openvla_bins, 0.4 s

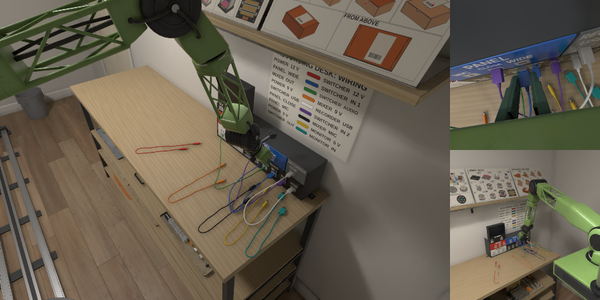R 164 43 1119, 44 39 81, 63 51 -59, 20. Base. Camera 1676, 1 -76 -65

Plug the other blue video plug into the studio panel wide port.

134 126 132 128 129 129 0 128 128 128
